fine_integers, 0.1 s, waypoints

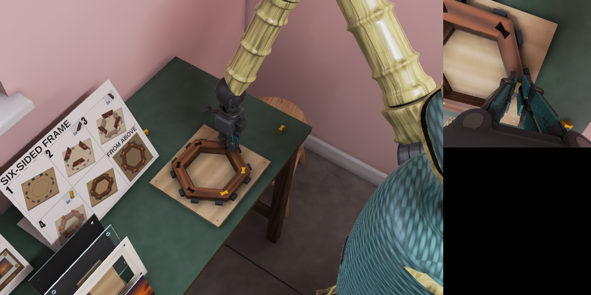R 589 -359 55, 0 0 -100, -27 -96 0, 12. Base. Camera 291 537 1314, 20 -56 -81, -94 -34 0
58911,-35886,5480,-31095,4299,-35,1197,0,0,0

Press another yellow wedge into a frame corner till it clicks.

58941,-35887,5429,-31070,4558,-49,0,1,1,-3
